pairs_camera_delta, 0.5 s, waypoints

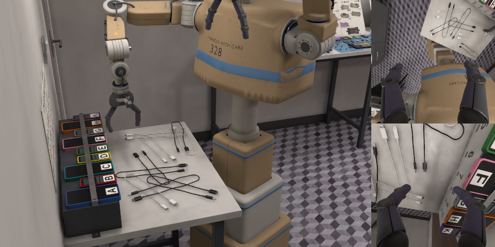R -239 9 1661, 0 88 47, -89 22 -40, 91, tips 0 -56 146, 0 51 147. L 119 -275 1260, 2 90 44, -67 -32 67, 126, tips 0 75 146, 0 -74 147. Base. Camera 870, -2 -90 -44

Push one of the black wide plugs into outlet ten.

R: position x=+47 y=+72 z=+18 rotation rx=-0.3 ry=-0.1 rz=-0.2 grip=-35 thumb thumb_x=+0 thumb_y=+15 thumb_z=-4 index index_x=+0 index_y=-23 index_z=-16 | L: position x=+0 y=+0 z=+0 rotation rx=+0.1 ry=+0.0 rz=+0.0 | base forward=+0 left=+0 turn_left=+0.0
